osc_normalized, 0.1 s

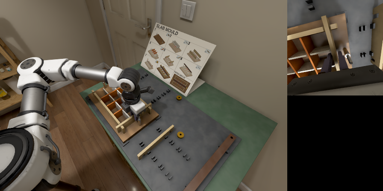R 585 68 69, -1 0 -100, 0 -100 0, 20. Base. Camera 412 -240 596, 40 53 -74, 77 -64 -4

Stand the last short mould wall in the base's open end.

[0.000, -0.001, 0.059, 0.000, 0.000, 0.000, 0.56, 0.000, 0.000, 0.000]
